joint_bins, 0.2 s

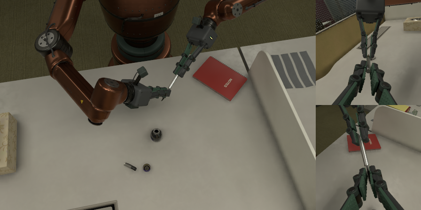R joints 86 42 -53 56 -54 90 -102, 673 -12 238, -27 72 -64, 76 57 32, 8. L joints 81 81 -58 127 -118 31 9, 608 62 260, 66 -66 -37, -74 -45 -51, 11. Torso joints 247. Camera 1187 -152 1138, -46 11 -88, 19 98 2

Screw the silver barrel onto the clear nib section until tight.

128 128 128 128 128 128 128 11 147 131 106 129 121 120 55 17 127
